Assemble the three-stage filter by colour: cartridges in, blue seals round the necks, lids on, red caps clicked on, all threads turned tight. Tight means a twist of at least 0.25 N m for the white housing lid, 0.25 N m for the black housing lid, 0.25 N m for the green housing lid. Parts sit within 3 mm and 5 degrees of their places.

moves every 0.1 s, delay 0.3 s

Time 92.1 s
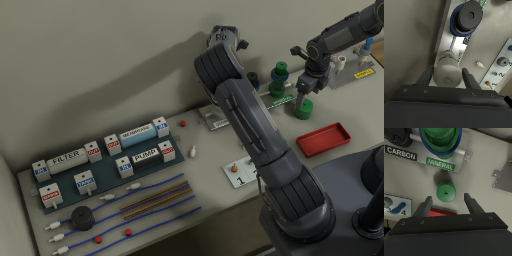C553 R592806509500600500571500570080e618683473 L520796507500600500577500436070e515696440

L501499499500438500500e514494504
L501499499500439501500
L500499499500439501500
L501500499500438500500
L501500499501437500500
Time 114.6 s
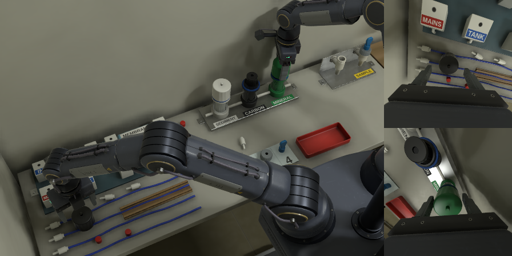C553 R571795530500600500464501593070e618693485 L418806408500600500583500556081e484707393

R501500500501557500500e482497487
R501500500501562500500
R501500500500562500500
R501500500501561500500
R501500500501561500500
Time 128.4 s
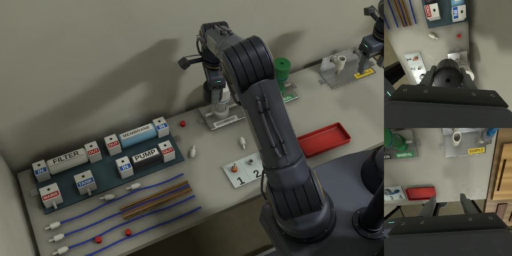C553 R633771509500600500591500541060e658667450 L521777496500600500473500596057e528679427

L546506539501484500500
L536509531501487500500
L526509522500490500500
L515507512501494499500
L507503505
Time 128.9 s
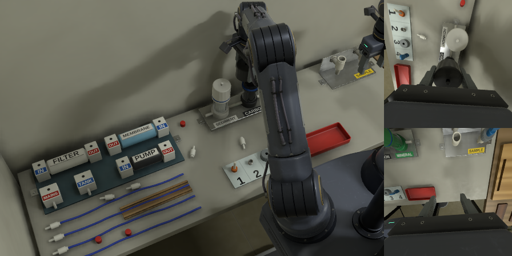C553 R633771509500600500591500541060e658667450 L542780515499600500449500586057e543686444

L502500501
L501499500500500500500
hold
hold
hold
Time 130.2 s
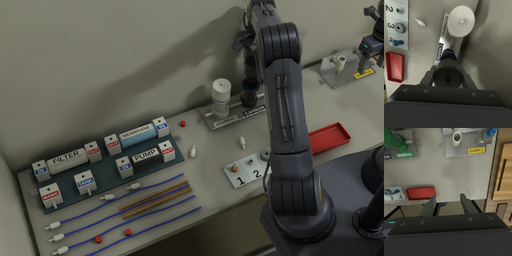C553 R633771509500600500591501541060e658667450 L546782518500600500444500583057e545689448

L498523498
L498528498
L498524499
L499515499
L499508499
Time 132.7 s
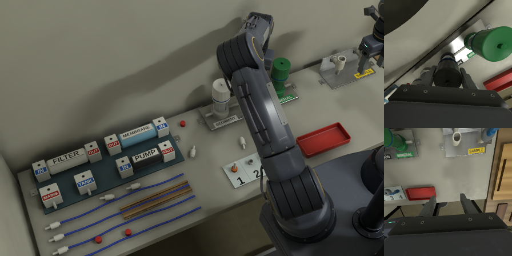C553 R633771509500600499591501541060e659668450 L546795520500600501586500450057e524702451

L496495496500539501500
R499499498 L496495497
hold
hold
L495496497500502501513
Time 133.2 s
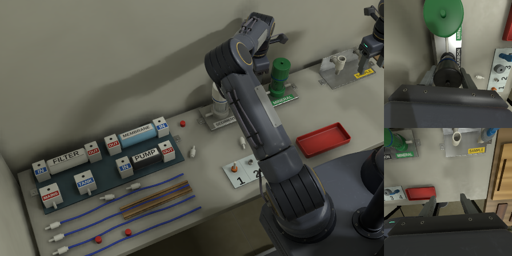C553 R633771509500600499591501541060e659668450 L547795519501600500526500403057e519706451

L495497497500499501500
L495497497500478501500
L498498498500454500500
L500500499500441500500
L500500500500438500500e511493501
L500499499500438500500
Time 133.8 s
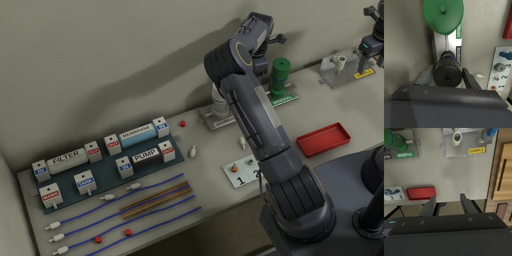C553 R633771509500600500591500541060e659668450 L545795518500600500543500410070e520704451

L500499499500438500500
L500499499500438500500
L500499499500437500500
L500499499500437500500
L500499499500438500500
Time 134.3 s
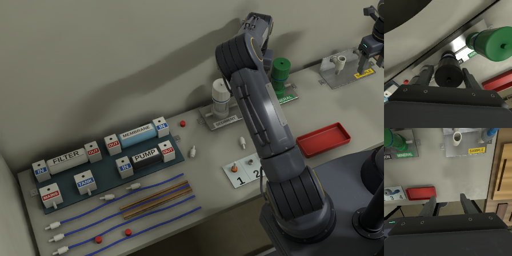C553 R633771509500600500591500541060e659668450 L545795518500600500600500496070e527700451

L500499499500439500500
L499499499500438500500e514495501
L500499499500438500500
L500499498500438500481
L500499499500438501500
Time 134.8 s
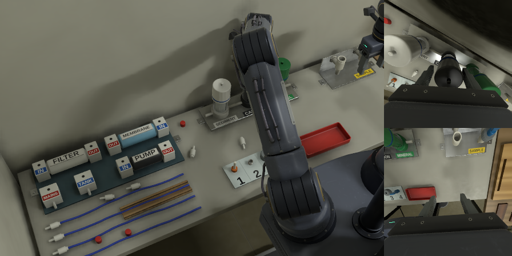C553 R633771509500600500591501541060e659667450 L545795519500600500548500587070e536696452

L500499499500445501500
L500500499501487500500
L500500499501531500500
L500500499500557500500e479505499
L500500499500563500500
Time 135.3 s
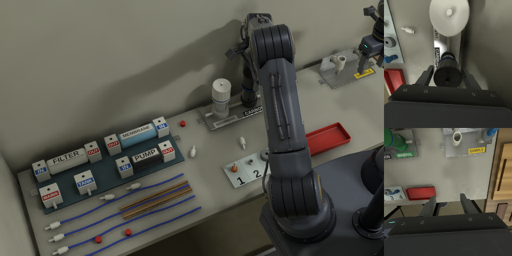C553 R633771509500600500591501541060e659667450 L545795518500600500452500588059e544694452

L500500498500563500492
L500500498500561500500
L500500497500562500500
L500500497500561500500
L500500497500562500500
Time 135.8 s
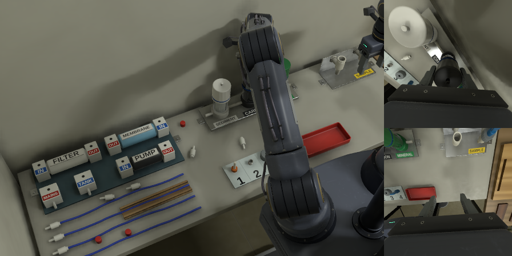C553 R633771509500600499591501541060e659667450 L545795519500600500546500589058e534697452

L499500497500561500500
L499500497500563500500e481512500
L499500496499561500500
L498500496499560500500
L498500497500561500500
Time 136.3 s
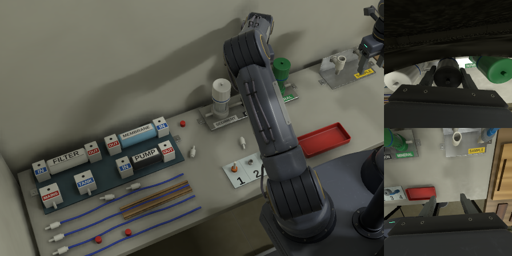C553 R633771509500600500591501541060e659667450 L546795519500600500600500499058e526701451

L498500497500562500500
L497500497500557500500
L497500497500538501500
L497500497500515501500
hold
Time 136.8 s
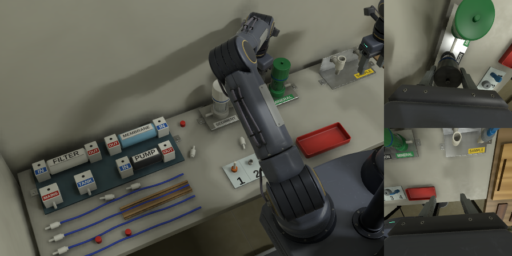C553 R633771509500600500591501541060e659668450 L546795519500600500547500412058e519705451

hold
L500499499500500500500
hold
hold
hold
L498499498500501500512
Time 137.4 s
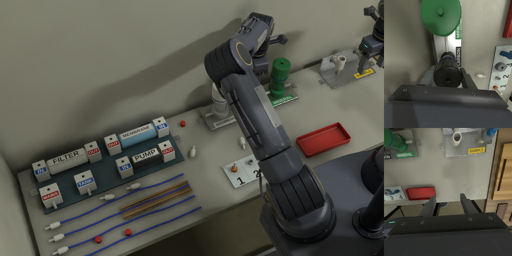C553 R633771509500600500591501541060e659668450 L546795519500600500525500403058e519706451

L496500498500498500500
L496500497500477501500
L496500498500454501500
L498500498500441500500
L500499499500438499500
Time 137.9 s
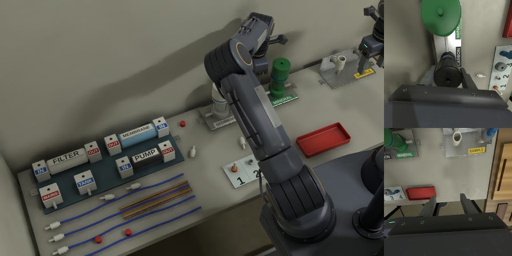C553 R633771509500600500591501541060e659668450 L546795519500600500535500406060e519705451

L500498499500438500500
L500499499500437500500
L501499499500439500500e513493501
L500499499500438500500
L500499499500438500500
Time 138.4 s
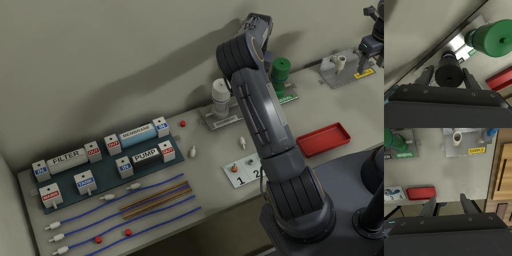C553 R633771509500600500591501541060e659668450 L545795518500600500600500497070e527700451

L500499499501438500500
L500499499501437500500
L500499499500438500500
L500500498500437500500e516497502
L500500499500438500481
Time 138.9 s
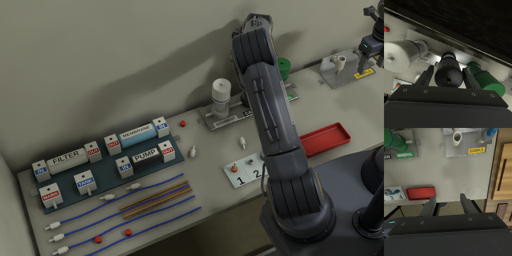C553 R633771509500600500591501541060e659667450 L545795519500600500558500581070e535696452

L500499499500439500500
L500499499500446500500
L500499499500486500500
L500500498500531500500
L499500499500556500500
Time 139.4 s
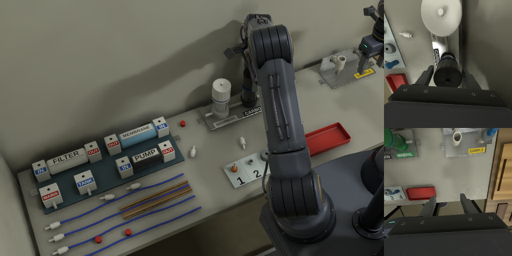C553 R633771509500600500591501541060e659668450 L545795519500600500457500590067e544694452

L499500499500562500500
L500500498500563500493
L500500498500562500504
L500500498500562500500e478508499
L499500497500562500500
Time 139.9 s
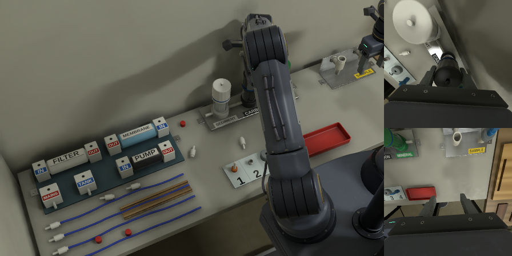C553 R633771509500600500591501541060e659668450 L545795519500600500536500593058e537696452

L499500497500561500500
L499500497500562500500
L499500497500562500500
L498500497500562500500
L498500497500561500500
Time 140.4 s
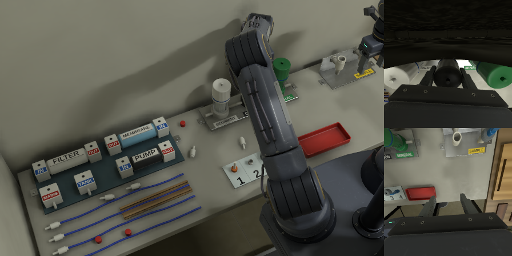C553 R633771509500600499591501541060e659668450 L546795519500600500599500512058e528700452

L498500497500561500500
L497500497500562500500
L497500497500557500512e485512500
L497499497500538501500
L497499497500514501500
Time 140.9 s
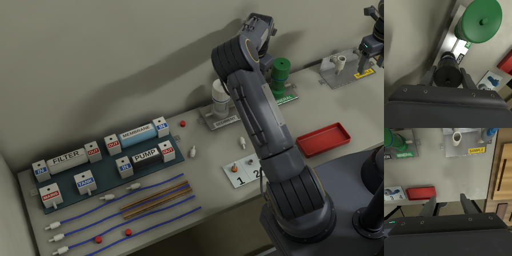C553 R633771509500600500591501541060e659668450 L546796519500600500555500417058e521704451

L497499498500481500500
L500500499500454499500
L501499499500441500500
L500499499500439500500
L500499499500438500500e512493501
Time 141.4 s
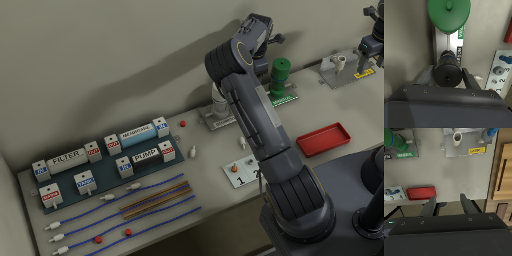C553 R633771509500600500591500541060e659667450 L545796518500600500562500421070e520704451

L500499499500437500500
L500499499500438500500
L500499499500439500500
L500500499500437500500
L500499499500438500500
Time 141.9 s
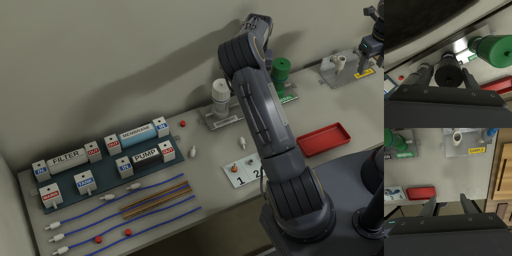C553 R633771509500600500591500541060e659668450 L545796518500600500600500507070e528700451

L500499499501438500500
L500499499501438500500e515495501
L500499498500438500500
L500499499500438500481
L500499499500437500500
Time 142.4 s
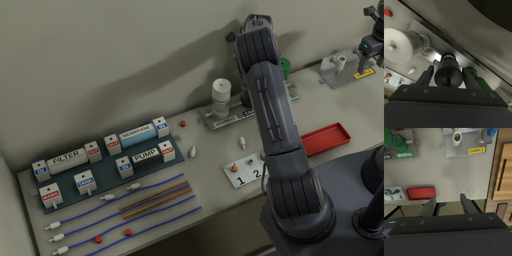C553 R633771509500600500591501541060e659668450 L545796518500600500539500592070e536696452

L500500499500442500500
L500499499500462500500
hold
hold
hold
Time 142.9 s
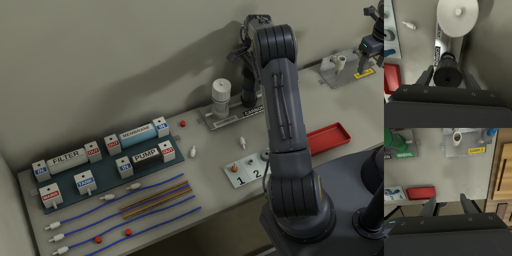C553 R633771509500600500591501541060e659668450 L545796518500600500444500583058e545694452

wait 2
L499499499500524500500
L500500499500548500500
L500500499500561500500
L500500499500560500500e478505499
L500500498500561500500
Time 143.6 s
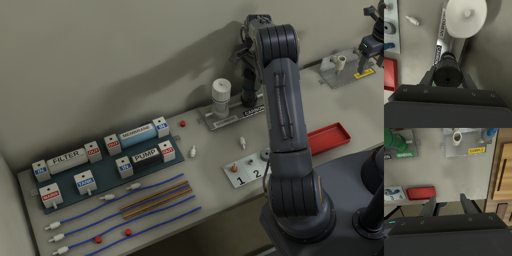C553 R633771509500600500591501541060e659668450 L545796519500600500473500596058e543695452

L500500498500562500500
L500500497500561500500
L500500497500561500500
L499500497500561500500
L499500497500561500500
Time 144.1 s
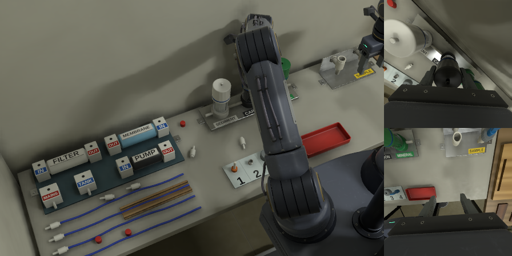C553 R633771509500600499591501541060e659667450 L545796519500600500564500576058e533698452

L499500496500561500500
L499500496500563500500
L498500496500561500500e482512499
L498500496499562500500e482514500
L497500497500561500500
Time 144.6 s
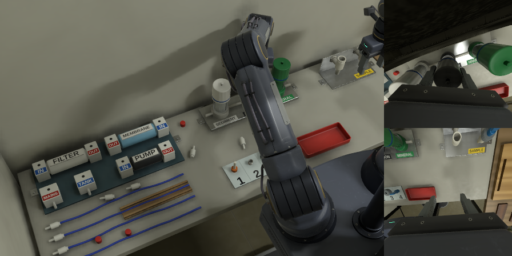C553 R633771509500600499591501541060e659667450 L546796519500600500598500479058e525701452

L497500497500558500512
L497499497500538500500
L496499497500514500500
L499499498500482500500
L501500499500457500500
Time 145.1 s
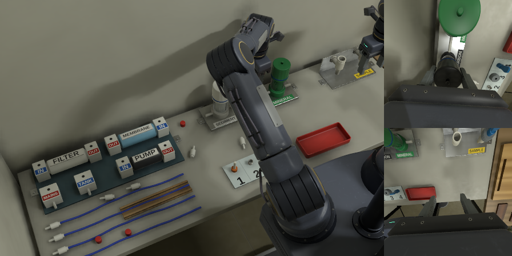C553 R633771509500600500591501541060e659667450 L546796519500600500531500405059e519706451

L501500499500445500500
L500500499500440500500
L500499499500441500500e511493501
L500499499500441500500
L500499499500442500500
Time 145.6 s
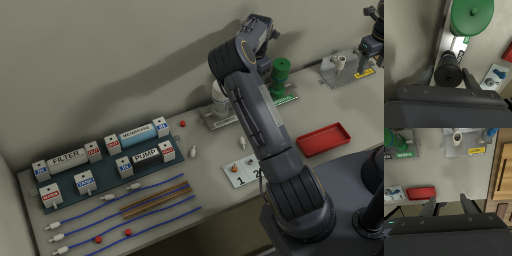C553 R633771509500600500591501541060e659667450 L545796518500600500575500434070e523703451

L500499499500440500500
L500499499501441500500
L500499499500442500500
L500499499500442500500
L500499499500441500481
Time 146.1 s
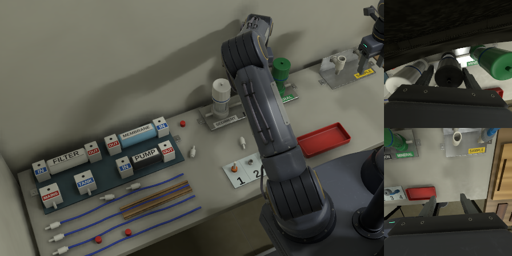C553 R633771509500600500591501541060e658667450 L545796519500600500595500533070e530699452

L500499498500441500500e514496501
L500499499500449500500
L500500499500488500500
L500500499501529500500
L500500499500553500500
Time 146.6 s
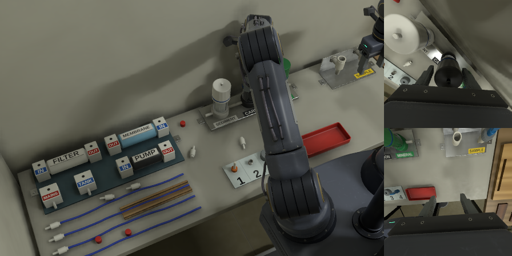C553 R633771509500600500591501541060e659668450 L545796518500600500521500598070e538696452

L499499498500557500500
L499499497500558500500
L499499497500559500500
L499499497500558500500
L499499497500558500500e482510500
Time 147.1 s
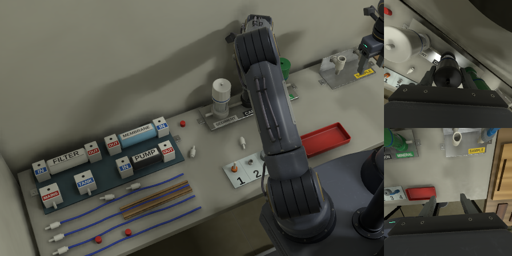C553 R633771509500600500591501541060e659668450 L545796519500600500572500569058e532698452

L499499497500559500500
L498499497500559500500
L498499497500559500500
L498499497500559500500
L497499497500559500500
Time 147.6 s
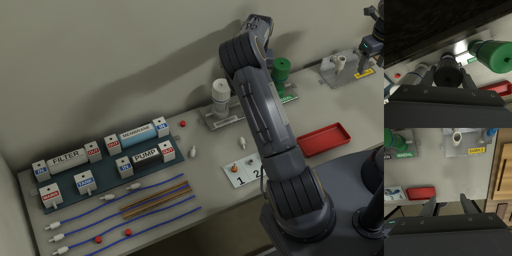C553 R633771509500600500591501541060e659667450 L546796519500600500596500474058e524702452

L497499497500555501500
L497499498500537501500
L499499499500517500500
L501499499e497504501
Le497504501
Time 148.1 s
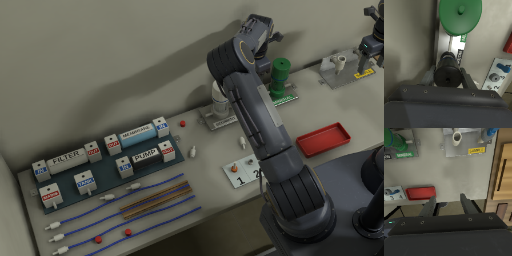C553 R633771509500600500591501541060e659667450 L545797518500600500533500406059e519706451

hold
hold
L502499499500502500514
hold
hold
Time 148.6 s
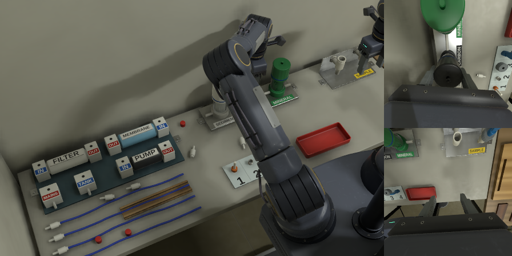C553 R633771509500600500591500541060e659667450 L545797518500600500527500404058e518707451

hold
hold
hold
L499497499
L500485499
L499469498
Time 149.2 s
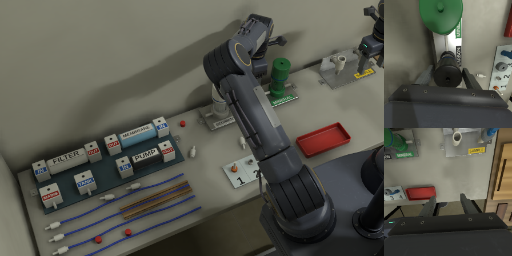C553 R633771509500600500591501541060e659667450 L545796519500600500525500403072e518707452

L497453496500498500500
L492446490500496500464
L478463474500490500500
L463484458500484500500
L455501450500481500500
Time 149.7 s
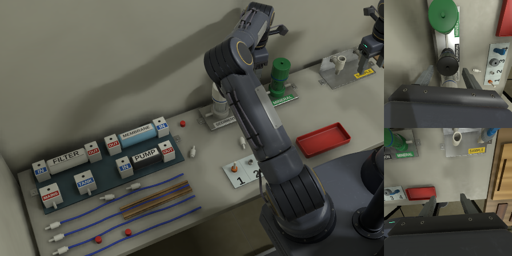C553 R633771509500600500591501541060e659667450 L544780517500600500528500404072e519699446

L453505448500480500500
L455506448500480500500e484485454
L454505447500479500500
L455505449499480500500
L455505450499481500500
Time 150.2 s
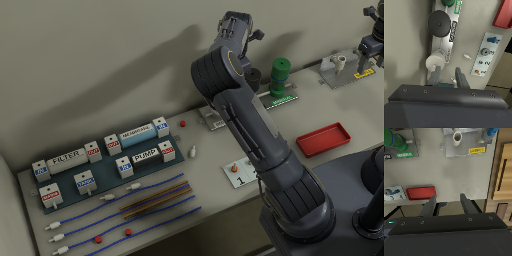C553 R633771509500600499591501541060e659668450 L522778494500600501557501418036e509688423

L455506449500480500500
L454507448500480500500
L454509448500480500500
L455511449500481500500
L456511450500481500500
